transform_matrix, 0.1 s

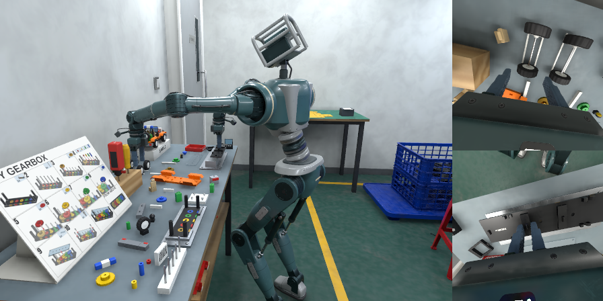R 383 39 880, -1 0 -100, -51 86 1, 15. L 520 474 874, 0 1 -100, 51 -86 -1, 68. Base. Camera -613 1260 1298, 59 -76 -27, -79 -61 -1
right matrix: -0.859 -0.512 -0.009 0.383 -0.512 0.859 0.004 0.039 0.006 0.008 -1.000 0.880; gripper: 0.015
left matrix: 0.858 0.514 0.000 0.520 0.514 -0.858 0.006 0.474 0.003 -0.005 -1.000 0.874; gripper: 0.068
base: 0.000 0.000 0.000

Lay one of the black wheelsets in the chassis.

right matrix: -0.859 -0.512 -0.005 0.386 -0.512 0.859 0.006 0.041 0.002 0.008 -1.000 0.880; gripper: 0.000
left matrix: 0.858 0.514 0.000 0.520 0.514 -0.858 0.006 0.474 0.003 -0.005 -1.000 0.870
